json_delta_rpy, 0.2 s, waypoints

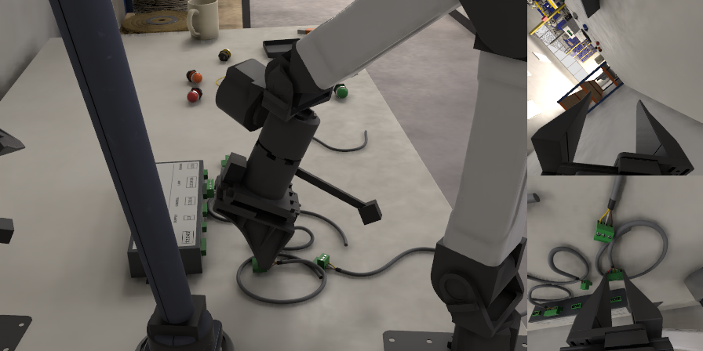R 205 -63 868, -6 41 -91, -99 -12 2, 24. L 268 300 960, 96 -7 -27, -12 76 -63, 75. Camera -453 -134 1346, 87 9 -48, 9 -100 -3

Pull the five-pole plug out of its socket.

{"right": {"position": {"x": -0.5, "y": 17.1, "z": 0.6}, "rotation": {"roll": 3.5, "pitch": -0.4, "yaw": 1.2}, "grip": 0.19}, "left": {"position": {"x": 0.0, "y": -0.1, "z": 0.0}}}
